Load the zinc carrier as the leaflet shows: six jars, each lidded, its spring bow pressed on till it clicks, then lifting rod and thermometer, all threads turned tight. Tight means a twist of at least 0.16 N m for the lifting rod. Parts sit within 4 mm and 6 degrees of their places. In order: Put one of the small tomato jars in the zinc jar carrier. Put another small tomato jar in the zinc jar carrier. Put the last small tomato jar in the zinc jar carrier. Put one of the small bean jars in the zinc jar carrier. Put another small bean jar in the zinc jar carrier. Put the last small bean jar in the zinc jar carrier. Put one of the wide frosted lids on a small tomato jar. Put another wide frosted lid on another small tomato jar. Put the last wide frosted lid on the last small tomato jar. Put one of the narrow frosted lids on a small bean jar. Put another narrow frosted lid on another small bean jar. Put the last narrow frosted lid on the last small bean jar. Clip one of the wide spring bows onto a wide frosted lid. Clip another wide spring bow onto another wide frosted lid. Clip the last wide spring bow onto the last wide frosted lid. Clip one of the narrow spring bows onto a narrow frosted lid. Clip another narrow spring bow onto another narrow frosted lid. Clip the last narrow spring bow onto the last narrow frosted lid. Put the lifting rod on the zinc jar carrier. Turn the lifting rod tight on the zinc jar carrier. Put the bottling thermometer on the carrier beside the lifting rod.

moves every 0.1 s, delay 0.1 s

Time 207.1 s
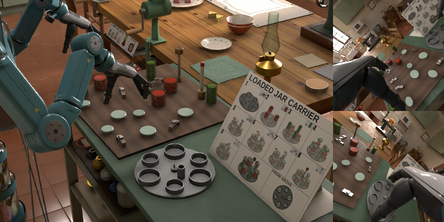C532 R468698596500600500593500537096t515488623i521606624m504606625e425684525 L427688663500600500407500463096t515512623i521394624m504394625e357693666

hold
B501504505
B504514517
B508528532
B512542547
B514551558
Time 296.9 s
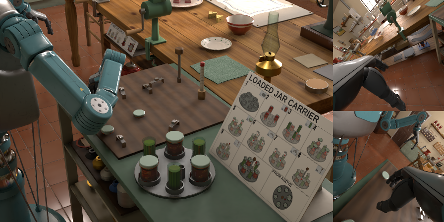C532 R437738660500600499443501582058t515510625i521583625m504583626e447698569 L364724773500600500445500416096t515512623i521394624m504394625e311725719

R466508539500491500500
R471508534500492500500
R478509525501494500500
R486509516501496500500
R493506507
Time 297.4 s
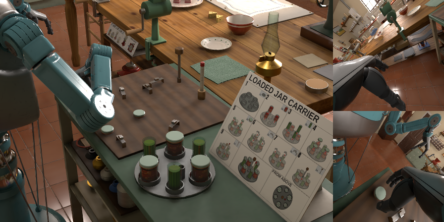C532 R422742677500600500432500573058t515510625i521583625m504583626e445711592 L364724773500600500445500416096t515512623i521394624m504394625e311725719

hold
R500500500
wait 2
R501509500
R501518500t500502500i500497500m500497500
R500520500t500504500m500498500
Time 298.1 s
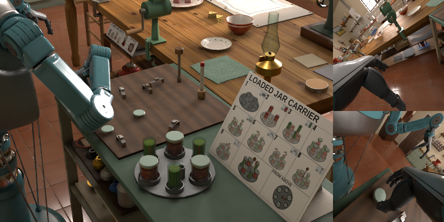C532 R421744678500600500431500573058t515510625i521583625m504583626e444712594 L364724773500600500445500416096t515512623i521394624m504394625e311725719

R500516500t501520497i500487499m500493499
R500509500t500503500i500497500m500497500
Rt501513498i500491499m500494499
R500501500t500493500i500504500m500501500
Rt500497500i500501500m500498500
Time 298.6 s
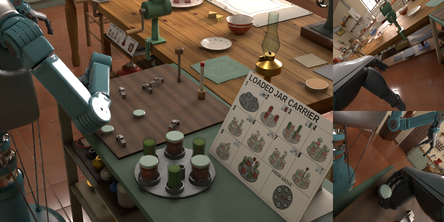C532 R421751678500600500431500573040t515521624i521575625m504576625e442713593 L364724773500600500445500416096t515512623i521394624m504394625e311725719

Rt500497500m500496500
Ri500501500
Ri500501500m500495500
Rt500509500i500495500m500499500
Rt502527494i499482497m500493498
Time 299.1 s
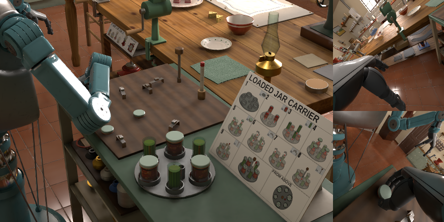C532 R421751678500600500431500573043t515518624i521578625m504573625e442713593 L364724773500600500445500416096t515512623i521394624m504394625e311725719

Rt504542484i499472492m500488495
Rt504541483i499473491m501485494
R500498499t503535487i499474492m501485495
R501490497t503530490i499476494m501487497
R504481494500502501500i499477494
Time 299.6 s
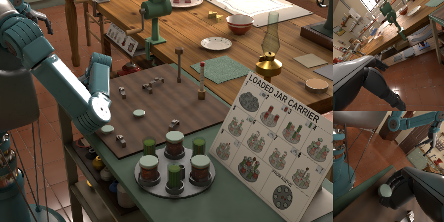C532 R421751678500600500431500573034t515524624i521574625m504572624e442713593 L364724773500600500445500416096t515512623i521394624m504394625e311725719

R513477483500505501500t503529491i499479495m500489497e507490483
R521477471500507500500t502526492i499481496e507484468
R527481461500509500500t502525493i499482496m501490497
R530486457500511500500t502526492i499481495
R532490455499511500500t502527492
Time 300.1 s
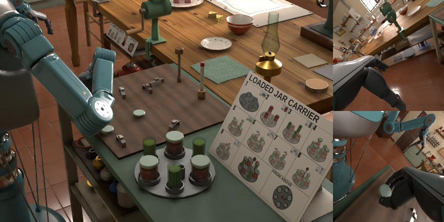C532 R429740667500600501439499579035t515523624i521574626m503571625e445706580 L364724773500600500445500416096t515512623i521394624m504394625e311725719

R531492455499511500500
R527493461500510500500t502524493i499483496m500491497
R523494467500508500500t501519495i499487497m500493498
R521494470499507500500e498457474
R522494471499507500500t501520495i499486497m501492498e487478477
